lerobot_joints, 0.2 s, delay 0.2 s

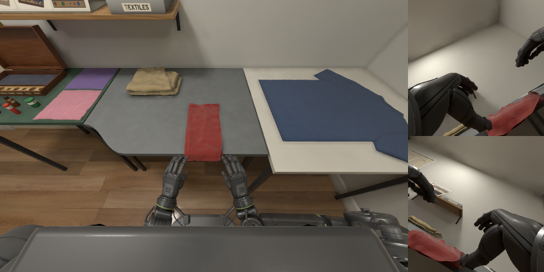R joints 14 49 -91 126 -98 -76 116, 326 -75 50, 87 35 -34, 36 0 93, 64, tips 12 1 104, 18 77 106, 3 78 106, -11 78 102, -23 79 90. L joints -48 -5 -11 126 -32 29 28, 325 69 49, 87 -34 -35, -37 0 -93, 64, tips 12 -1 105, 18 -78 106, 3 -77 105, -11 -78 102, -23 -79 90. Torso joints 609. Base. Head 0 54. Camera 122 -1 529, 58 0 -81, 0 -100 0
{"right_j1.pos": 14.2, "right_j2.pos": 49.5, "right_j3.pos": -91.3, "right_j4.pos": 125.9, "right_j5.pos": -97.9, "right_j6.pos": -75.9, "right_j7.pos": 116.3, "right_grip.pos": 80, "right_thumb_x.pos": 12.4, "right_thumb_y.pos": 0.7, "right_thumb_z.pos": 104.1, "right_index_x.pos": 17.8, "right_index_y.pos": 77.5, "right_index_z.pos": 105.6, "right_middle_x.pos": 3.0, "right_middle_y.pos": 77.9, "right_middle_z.pos": 105.8, "right_ring_x.pos": -10.6, "right_ring_y.pos": 78.1, "right_ring_z.pos": 101.8, "right_little_x.pos": -23.1, "right_little_y.pos": 78.7, "right_little_z.pos": 90.4, "left_j1.pos": -48.0, "left_j2.pos": -4.6, "left_j3.pos": -11.4, "left_j4.pos": 125.9, "left_j5.pos": -31.7, "left_j6.pos": 29.2, "left_j7.pos": 27.8, "left_grip.pos": 79, "left_thumb_x.pos": 12.2, "left_thumb_y.pos": -1.4, "left_thumb_z.pos": 104.9, "left_index_x.pos": 17.8, "left_index_y.pos": -78.0, "left_index_z.pos": 105.6, "left_middle_x.pos": 3.3, "left_middle_y.pos": -77.4, "left_middle_z.pos": 104.9, "left_ring_x.pos": -10.7, "left_ring_y.pos": -78.3, "left_ring_z.pos": 102.0, "left_little_x.pos": -22.8, "left_little_y.pos": -79.4, "left_little_z.pos": 90.0, "t1.pos": 608.5, "forward.pos": 0.0, "left.pos": 0.0, "turn_left.pos": 0.0, "pan.pos": 0.1, "tilt.pos": 54.4}

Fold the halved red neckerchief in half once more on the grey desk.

{"right_j1.pos": 6.4, "right_j2.pos": 44.8, "right_j3.pos": -83.7, "right_j4.pos": 115.1, "right_j5.pos": -103.7, "right_j6.pos": -73.1, "right_j7.pos": 123.6, "right_grip.pos": 80, "right_thumb_x.pos": 12.0, "right_thumb_y.pos": 0.8, "right_thumb_z.pos": 103.9, "right_index_x.pos": 18.3, "right_index_y.pos": 78.2, "right_index_z.pos": 106.2, "right_middle_x.pos": 3.0, "right_middle_y.pos": 77.9, "right_middle_z.pos": 105.8, "right_ring_x.pos": -10.6, "right_ring_y.pos": 78.1, "right_ring_z.pos": 101.8, "right_little_x.pos": -23.0, "right_little_y.pos": 78.9, "right_little_z.pos": 90.4, "left_j1.pos": -43.8, "left_j2.pos": -2.1, "left_j3.pos": -11.9, "left_j4.pos": 115.2, "left_j5.pos": -20.9, "left_j6.pos": 34.5, "left_j7.pos": 17.9, "left_grip.pos": 79, "left_thumb_x.pos": 12.4, "left_thumb_y.pos": -1.3, "left_thumb_z.pos": 104.9, "left_index_x.pos": 17.8, "left_index_y.pos": -77.9, "left_index_z.pos": 105.7, "left_middle_x.pos": 3.3, "left_middle_y.pos": -77.4, "left_middle_z.pos": 104.8, "left_ring_x.pos": -10.6, "left_ring_y.pos": -78.3, "left_ring_z.pos": 101.9, "left_little_x.pos": -23.3, "left_little_y.pos": -79.1, "left_little_z.pos": 90.4, "t1.pos": 608.5, "forward.pos": 0.2, "left.pos": 0.0, "turn_left.pos": 0.0, "pan.pos": 0.1, "tilt.pos": 54.4}
